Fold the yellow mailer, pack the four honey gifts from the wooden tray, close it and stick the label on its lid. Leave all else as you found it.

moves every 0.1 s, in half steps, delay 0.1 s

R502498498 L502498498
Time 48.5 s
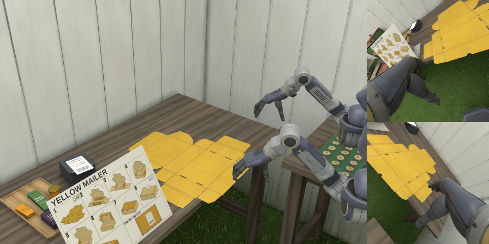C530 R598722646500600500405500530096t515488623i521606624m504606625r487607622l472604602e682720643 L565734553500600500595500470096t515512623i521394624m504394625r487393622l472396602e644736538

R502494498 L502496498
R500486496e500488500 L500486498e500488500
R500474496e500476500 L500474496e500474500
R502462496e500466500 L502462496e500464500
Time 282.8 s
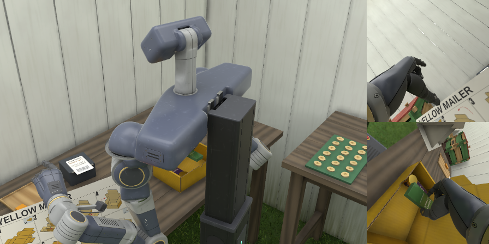C530 R507749618473593526430500429023t515519624i515571625m506545563r490542556l478542551e568713559 L400689488446554565518583447072t515512623i515394623m506456575r490460566l479461560e474734472

hold
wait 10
R498522498
R496546498
R498562500
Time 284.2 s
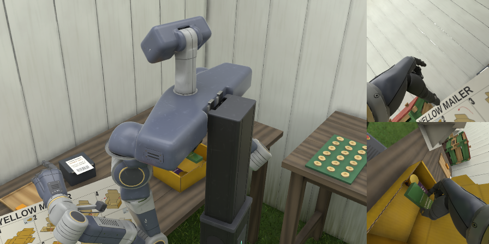C530 R507752618473593526430499429023t515519624i515571625m506545563r490542556l478542551e568714559 L400689488446554565518583447072t515512623i515394623m506456575r490460566l479461560e474734472

R498570498
R500564498
R500552498
R502538498
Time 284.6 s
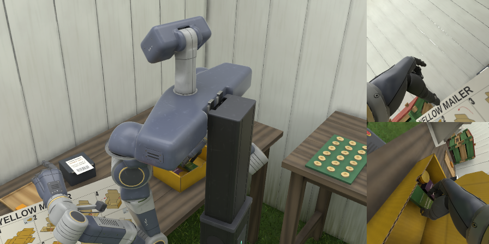C530 R506767618473593526430499429023t515519625i515571625m506545563r490542556l478542551e564716556 L400689488446554565518583447072t515512623i515394623m506456575r490460566l479461560e474734472

R500524498
R500510500
hold
R500502500
hold
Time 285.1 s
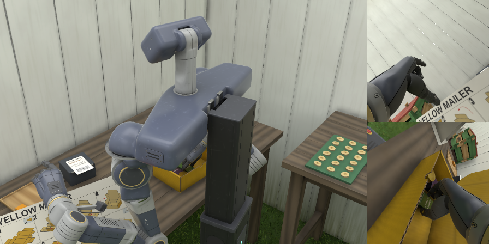C530 R507771618473593526430500429023t515520624i515571625m506545563r490542556l478542551e563717556 L400689487446554565518583447072t515512623i515394623m506456575r490460566l479461560e474734472

Rt500511498i502489498
Rt500505499i501495499
R500500500t500499500i500501500
R500498500t500498500i500502500
R500494500t500497500i500503500
R500450500502500500500t500496500i500504500e516488503
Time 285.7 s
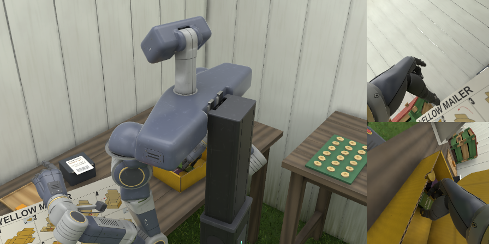C530 R506771618473593526430500429026t514517624i515573625m506545563r490542556l478542551e563717556 L400689488446554565518583447072t515512623i515394623m506456575r490460566l479461560e474734472

R500398498t501494500i500508500m500499504r500500503l500499501e526478508
R487380477502498500500t501496500m500500506r500499504l501497503
R471392452504494502500m500500506r500497504l501498505
R451430423508492504500m500500506r500499505l500499503
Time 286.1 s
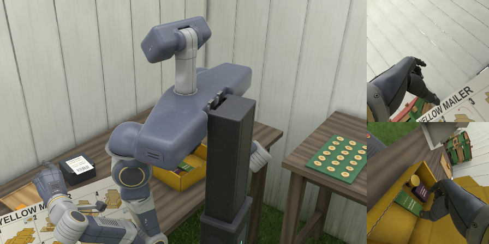C530 R504751615473592527431501428035t515512624i515581625m506544568r490542559l479539554e567714557 L400689488446554565518583447072t515512623i515394623m506456575r490460566l479461560e474734472

R432470400510490505500m500499505r500499504l500500502
R416492395510490505500r500500504l501499502e494492437
R406500402508492504500m500500502r500500502l501500502e500490464
R395502415r500500502
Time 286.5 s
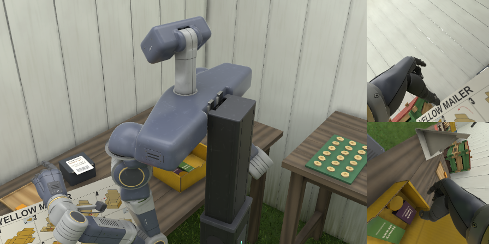C530 R489744594468589532435504424035t515512624i515581625m506543573r490540564l479538557e566713545 L400689487446554565518583447072t515512623i515394623m506456575r490460566l479461560e474734472

R386504427500498502500l500500501
R382506432500498502500l500500502
R380508434
R380508432
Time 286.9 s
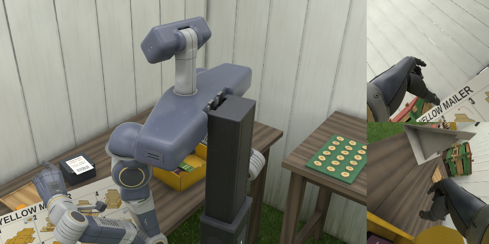C530 R464745578467589533437505423035t515512624i515581625m506543574r490540566l479539559e561718550 L400689488446554565518583447072t515512623i515394623m506456575r490460566l479461560e474734472

R380508432500500502500
R378506436502498502500
R377504442
R373500452
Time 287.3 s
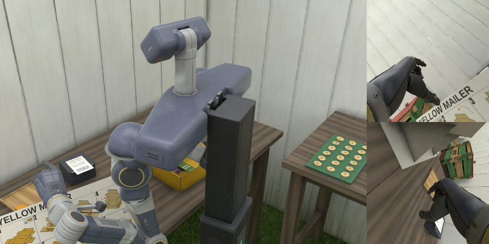C530 R437747564466588533437505422035t515512624i515581625m506544574r490540566l479539560e540731560 L400689488446554565518583447072t515512623i515394623m506456575r490460566l479461560e474734472

R370496464500498502500
R367494474
R367492476502498502500
R367492478
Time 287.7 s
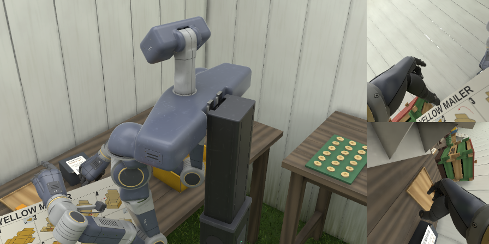C530 R412747558466588533438505422035t515512624i515581625m506544574r490540566l479539560e510734560 L400689488446554565518583447072t515512623i515394623m506456575r490460566l479461560e474734472

R367492478502498502500
R367490478
R367490480500498504500
R369492480500498504500
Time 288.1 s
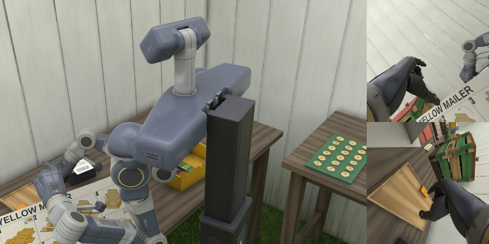C530 R379745552465587534438506422035t515512624i515581625m506544574r490540566l479539560e484728559 L400690487446554565518583447072t515512623i515394623m506456575r490460566l479461560e474734472

R373494480502498502500
R393516481
R417550485
R449556489
